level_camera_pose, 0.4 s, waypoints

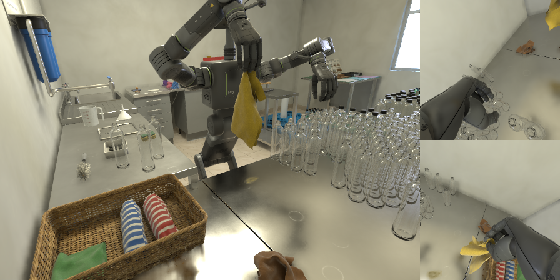R 130 58 741, 9 98 18, 31 14 -94, 0, tips 14 47 120, 23 56 125, 3 56 125, -13 51 122, -27 53 109. L 458 213 956, 0 100 0, -17 0 99, 31, tips 15 -24 124, 21 -70 125, 4 -70 125, -12 -71 121, -27 -72 110. Base. Camera 604, -2 38 93, 100 4 0
R533515435509598518531514406000t500500500i500500500m500500500r500500500l500500500 L615553489500600500483500599031t500500500i500500500m500500500r500500500l500500500 B500500500

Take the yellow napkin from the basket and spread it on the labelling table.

R532514436509598518531514406000t504519490i497484493m501492496l499500500 L614553489500600500483500599031i500501500
